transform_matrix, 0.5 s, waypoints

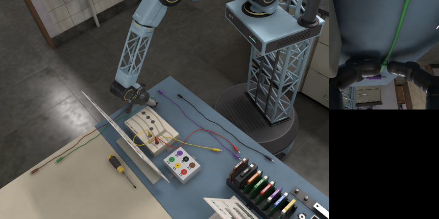R 688 34 8, -42 -38 -83, 51 -85 13, 8, tips 0 -17 157, 30 125 157, 0 14 160, -30 125 156. Base. Camera 817 1085 1157, -12 -63 -77, -93 34 -13
matrix: 0.751 0.511 -0.418 0.688 0.369 -0.850 -0.376 0.034 -0.548 0.128 -0.827 0.008; gripper: 0.008; thumb: 0.000 -0.017 0.157; index: 0.030 0.125 0.157; middle: 0.000 0.014 0.160; ring: -0.030 0.125 0.156
base: 0.000 0.000 0.000

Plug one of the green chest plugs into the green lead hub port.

matrix: 0.752 0.511 -0.418 0.688 0.368 -0.850 -0.378 0.034 -0.548 0.131 -0.826 0.007; gripper: 0.000; thumb: 0.000 -0.014 0.156; index: 0.030 0.122 0.159; middle: 0.000 0.007 0.158; ring: -0.030 0.120 0.161
